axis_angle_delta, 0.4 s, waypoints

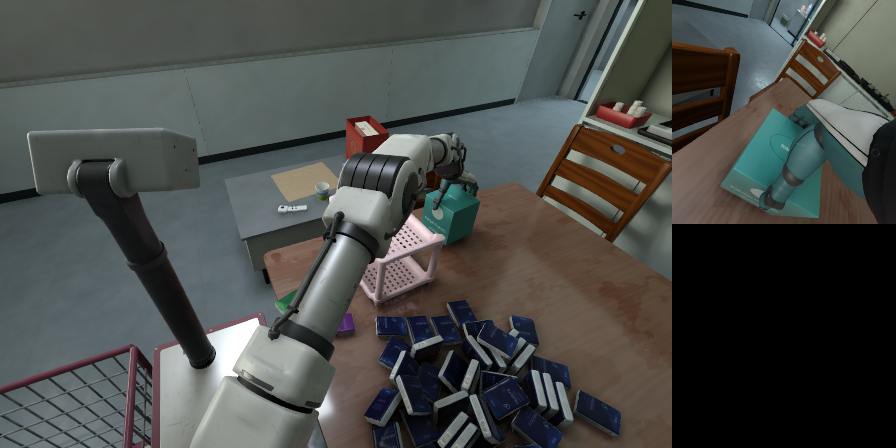R 985 410 876, 0 0 -100, 99 17 0, 96, tips 16 -18 119, 21 107 123, 3 102 125, -13 103 122. Camera 366 -182 1451, 29 71 -65, 92 -39 -1

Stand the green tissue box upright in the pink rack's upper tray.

position: -3.6 -0.6 7.8; rotation: 0.03 0.00 -1.00 2.4; gripper: 9.2; thumb: -0.3 0.7 0.2; index: -0.1 -1.1 0.3; middle: 0.1 -1.5 0.0; ring: 0.0 -0.3 0.1
